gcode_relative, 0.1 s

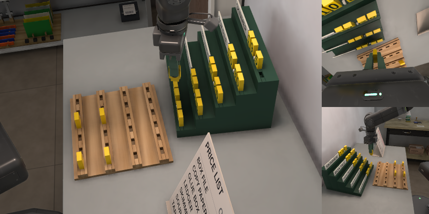R 571 -208 197, -1 1 -100, -70 -71 0, 11. Base. Camera 122 -880 901, 36 60 -72, 82 -57 -6

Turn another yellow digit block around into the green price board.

G91 G1 X19.9 Y-17.0 Z6.2 A0.1 B0.0 C-10.5 S0.0
